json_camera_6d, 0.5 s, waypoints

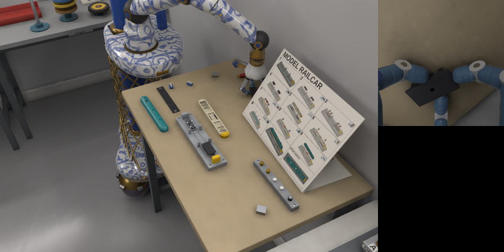R 275 -148 1564, 3 71 71, 85 -39 35, 32, tips 0 -25 132, 21 12 132, -20 12 133. Base. Camera 950, -3 -74 -67
{"arm": {"position": [0.275, -0.148, 1.564], "rotation": [-0.526, -0.591, 0.611, 0.850, -0.392, 0.353], "gripper": 0.032, "thumb": [0.000, -0.025, 0.132], "index": [0.021, 0.012, 0.132], "middle": [-0.020, 0.012, 0.133]}, "base": [0.000, 0.000, 0.000]}

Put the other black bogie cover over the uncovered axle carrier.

{"arm": {"position": [0.243, -0.176, 1.522], "rotation": [-0.304, -0.660, 0.687, 0.951, -0.248, 0.183], "gripper": 0.018, "thumb": [0.000, -0.023, 0.131], "index": [0.018, 0.011, 0.131], "middle": [-0.017, 0.010, 0.131]}, "base": [0.000, 0.000, 0.000]}
